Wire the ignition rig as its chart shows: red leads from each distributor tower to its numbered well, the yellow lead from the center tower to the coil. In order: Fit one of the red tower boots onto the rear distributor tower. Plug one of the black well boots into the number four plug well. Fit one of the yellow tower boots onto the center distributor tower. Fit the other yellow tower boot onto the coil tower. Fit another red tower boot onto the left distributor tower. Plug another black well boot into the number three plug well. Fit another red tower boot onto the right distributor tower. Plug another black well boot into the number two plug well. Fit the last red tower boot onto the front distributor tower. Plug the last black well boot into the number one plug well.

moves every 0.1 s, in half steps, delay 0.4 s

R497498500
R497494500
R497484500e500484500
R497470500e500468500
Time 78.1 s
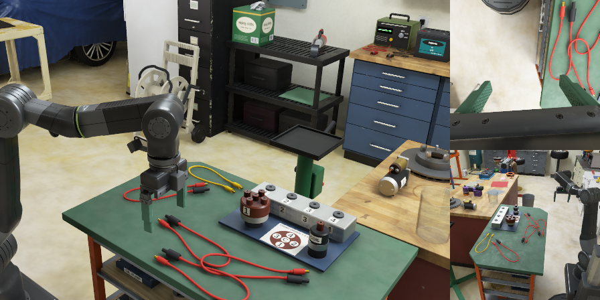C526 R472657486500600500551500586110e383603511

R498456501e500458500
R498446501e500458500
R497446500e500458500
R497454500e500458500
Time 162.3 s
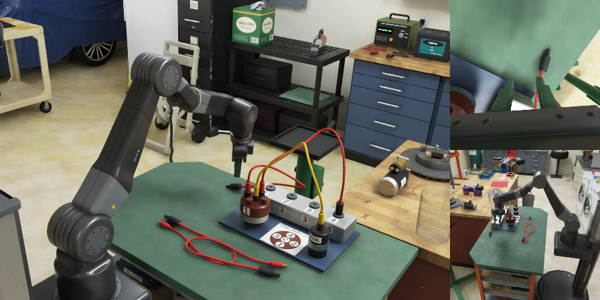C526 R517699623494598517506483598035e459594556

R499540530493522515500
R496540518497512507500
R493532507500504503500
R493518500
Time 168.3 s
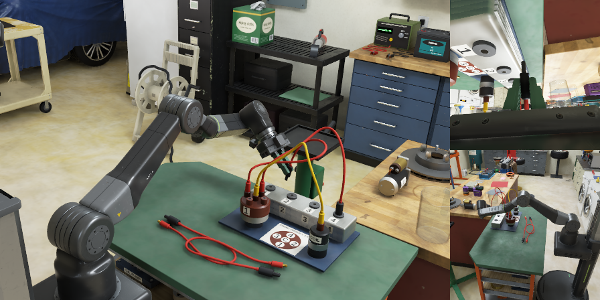C526 R562696616552568449570499571013e473631580

R530508432491510491500
R518528457494506495500
R508536480496504498500
R500528493
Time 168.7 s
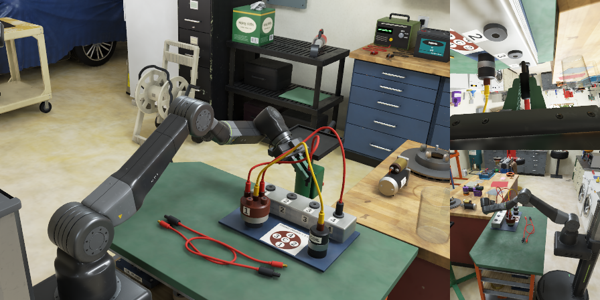C526 R575690597553557437577498563013e481630574

R496514498
hold
hold
hold
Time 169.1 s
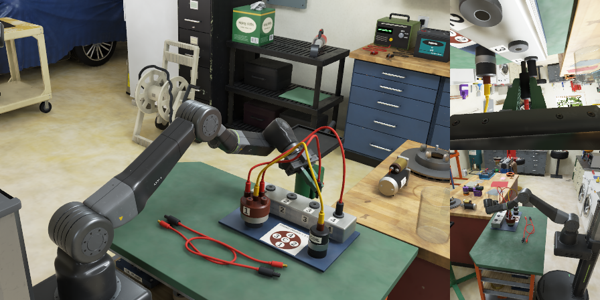C526 R580695587551551431581498559014e485632571

hold
R496504498505500504500
R494508495507500507500
R494508492507500507500
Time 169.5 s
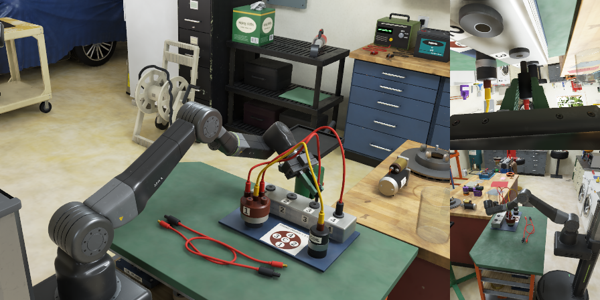C526 R579697587551551431581498559019e486633571

R496508495
R499508498
R497510500
R497512500
R499516498
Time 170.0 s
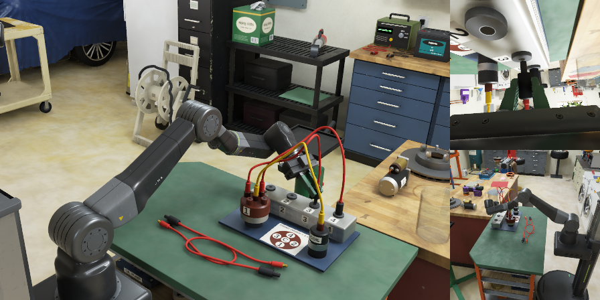C526 R579699586549556433581499559019e486631570

R500516497
R499514498
R502516499
R502514499
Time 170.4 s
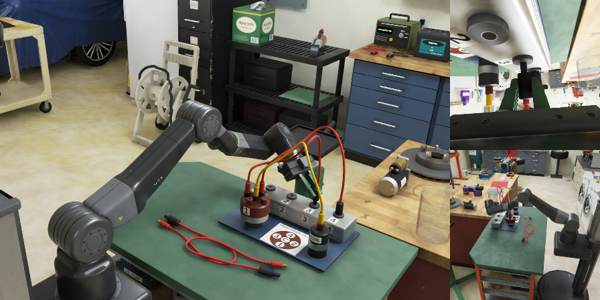C526 R578700586549556434581499559020e486632571

R500518497
R500522497
R502524499
R502526499
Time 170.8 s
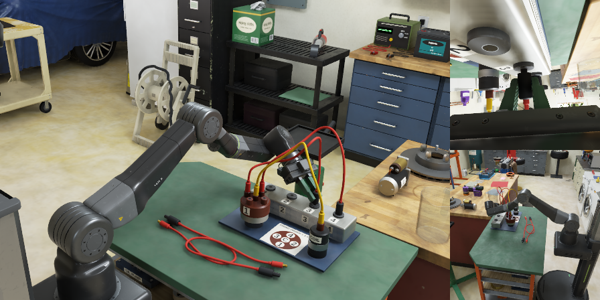C526 R579702586549556433581499559020e486634571

R500522497
R500518497
R500514497
R500510497
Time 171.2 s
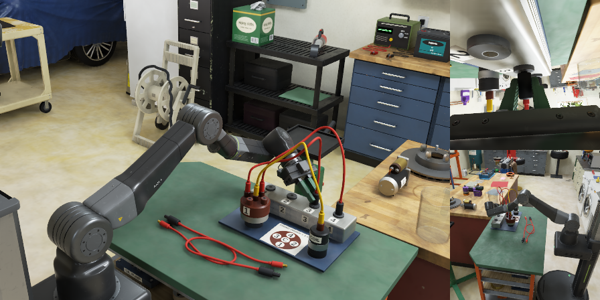C526 R578704586549555433581499559020e487635572

R500504497
R500500497
R500496497
hold
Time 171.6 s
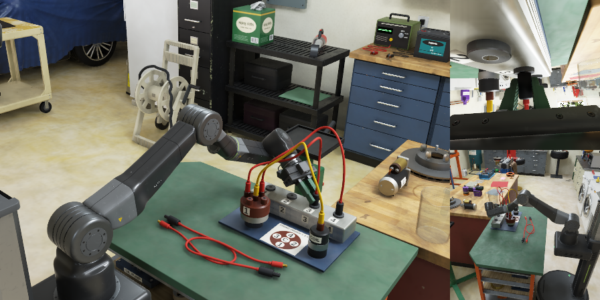C526 R578704586550555433581499559020e487635572

hold
R500496497503500500511
hold
hold
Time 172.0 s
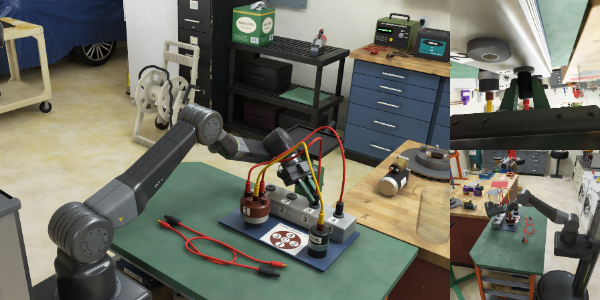C526 R578704586549556433581499559020e486635571

hold
hold
hold
R497498500
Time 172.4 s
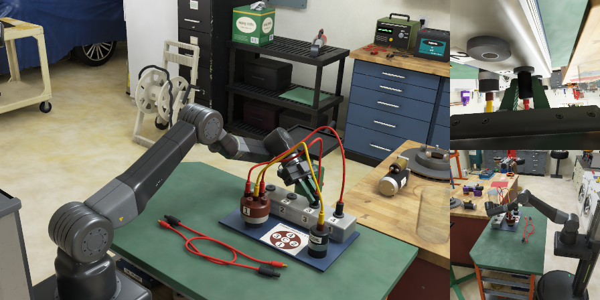C526 R579704586548556433581500559020e486634571

R490490510
R481480521
R471466535
R461456545497498502500
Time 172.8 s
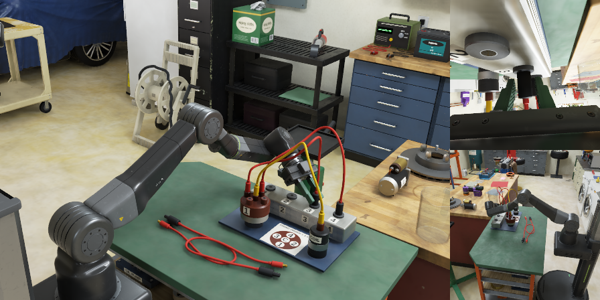C526 R579704586549557434581499559031e487634571

R448438547489490505500
R436424544481482511500
R429418529473476517500
R431420513468472521500
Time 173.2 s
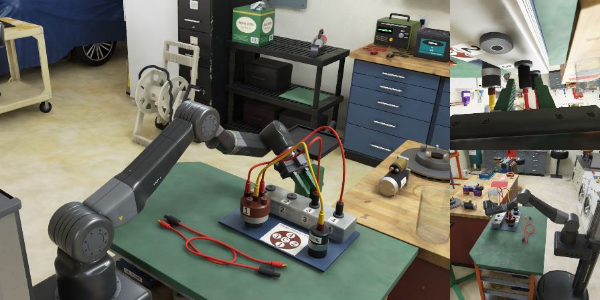C526 R575699592549557434581499559031e484633573

R434426501465470520500
R438432493464470521500
R443438486464470521500
R447444481464470521500
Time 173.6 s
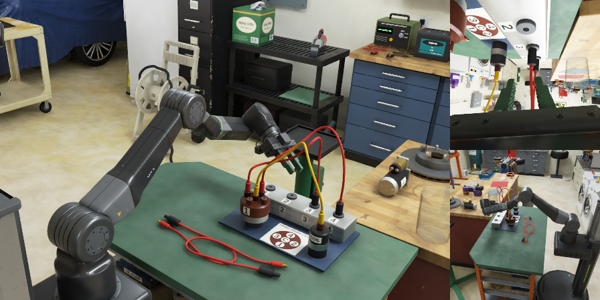C526 R561683600553551433571517569031e474625575

R448450476464472521500
R451456473464472521500
R456462470462470520500
R459468468462470520500
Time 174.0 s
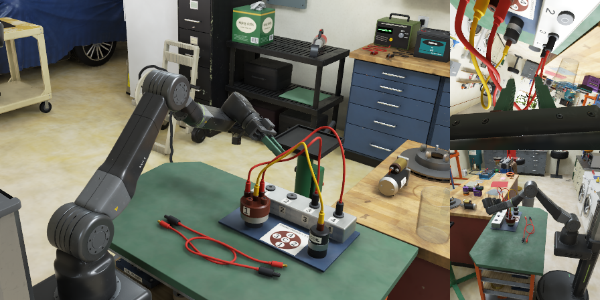C526 R549669599561542433549546574031e463610571

R463478462464470521500
R468486462465470523500
R471496459466470522500
R477504458466470522500
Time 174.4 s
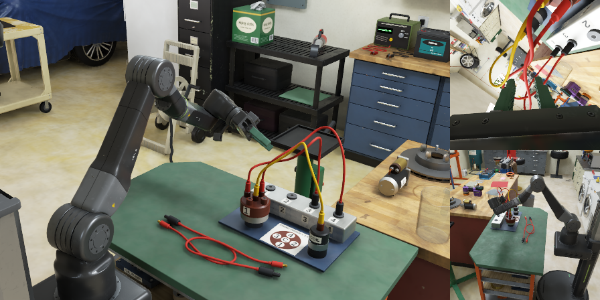C526 R539660593570534437524571566031e454598564

R480512455465468523500
R483518453465468523500
R486526453466470522500
R491532453468472523500
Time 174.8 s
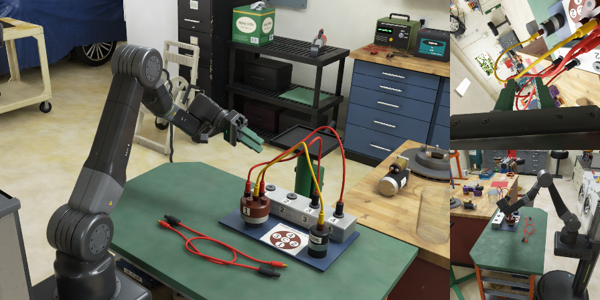C526 R532658585578531446498588547031e448589555

R492538451466472525500
R495540452464472526500
R498544452463472524500
R501546453463472524500
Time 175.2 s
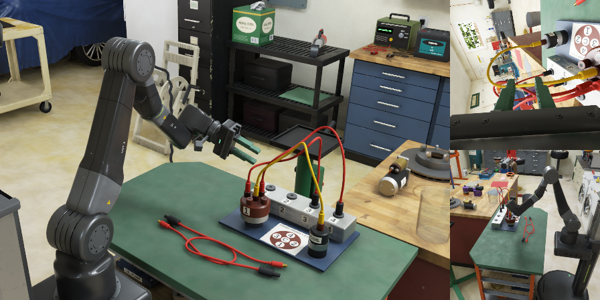C526 R529664575585533458471595516031e444582544

R501548453463472524500
R500550456463474524500
R502550459463474524500
R505552459462474522500
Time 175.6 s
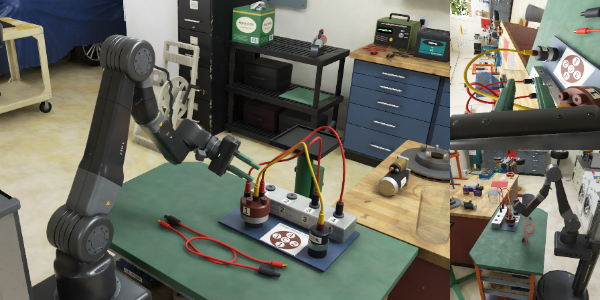C526 R528672566586537466456589487031e445580540

R507552458462474522500
R506552461462474522500
R506552461461474521500
R506554461461472521500
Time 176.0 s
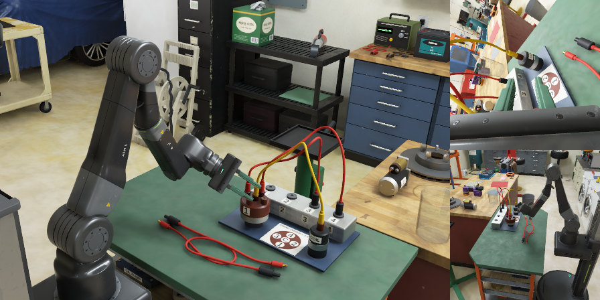C526 R529685556585544472447569450031e451581537

R506556461464472521500
R505556462464472521500
R505556462464474521500
R507558465468474521500
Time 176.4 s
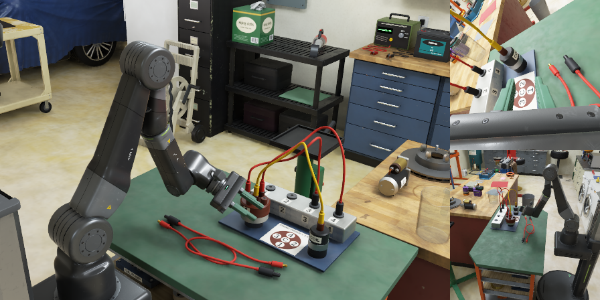C526 R530695548583549474450546426031e457583536

R514556468473478517500
R518550470481482514500
R522538479489490508500
R522526486
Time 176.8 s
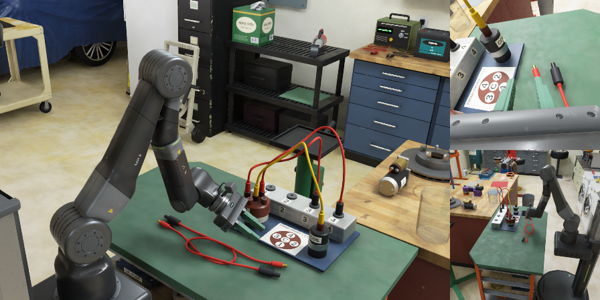C526 R532707541580556476462516409031e468587534

R513514493
hold
hold
hold
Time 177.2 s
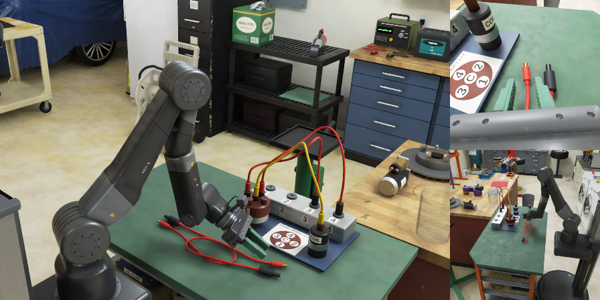C526 R537718535577560477471501404031e481594531

hold
hold
R496498501
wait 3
R509506499499498498500
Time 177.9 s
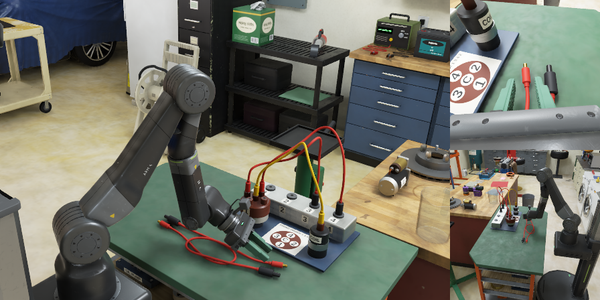C526 R537719535577560478471501404031e482595531

R519512496496498495500
R526516491496498495500
R526518491498500497500
R523516494
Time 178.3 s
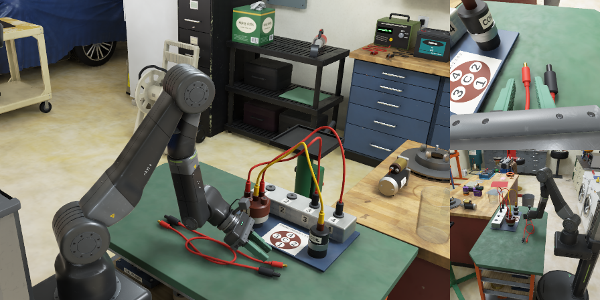C526 R537719535577559478471501404031e482595531

R518514494499500498500
R514508495
R511506495
R505504496
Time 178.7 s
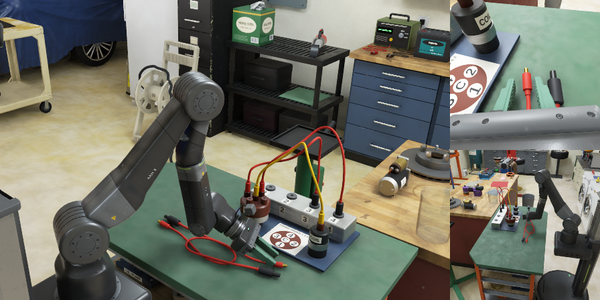C526 R543722534579557477472500404031e487599531

hold
hold
R499500498500500500469
hold
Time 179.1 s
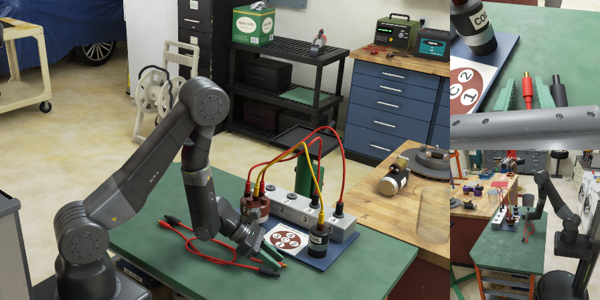C526 R546725533579556477472500404031e491602530

hold
hold
hold
hold
hold
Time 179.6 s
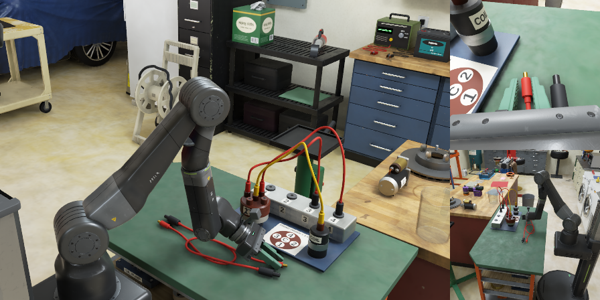C526 R546725533579556477472500404014e491602530

hold
R499486498
R499470498500502500500
R499452498504506502500
R497446500509512506500
R496454501514520509500
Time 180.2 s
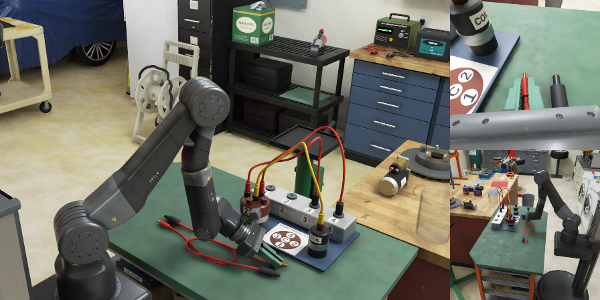C526 R546725533579556477473500404009e491602530

R495468506520524510500
R495476511523526511500
R495480514525526511500
R494480516525526511500
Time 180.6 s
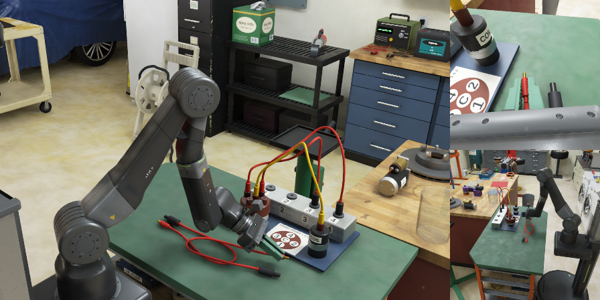C526 R547715532576560475466503406009e480593528

R496480518527524510500
R497480517527524510500
R498478514527524510500
R498478514525526511500
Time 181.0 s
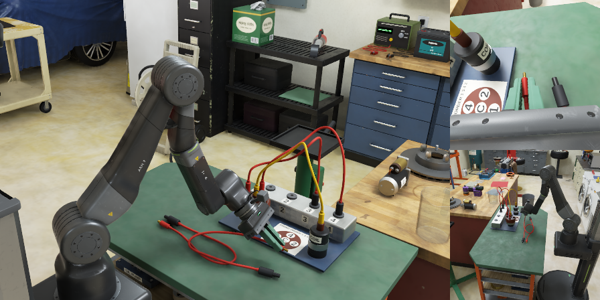C526 R546711534567569472451514414009e474589528

R497480512525526511500
R495482514527524513500
R494482512529522513500
R494482512529522513500
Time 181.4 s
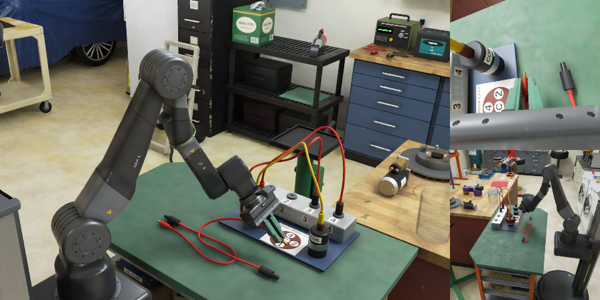C526 R546706538555580477433526430009e467584529

R495482514529520513500
R498482514529520513500
R498480511530522511500
R500480510530522511500
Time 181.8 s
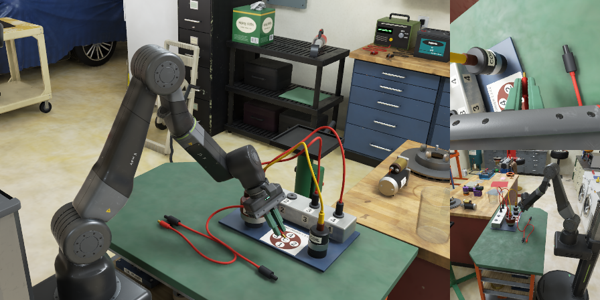C526 R546703541546588484421531447009e464583528

R499478513530522511500
R497476520529522513500
R494476526529520513500
R490476534529520513500
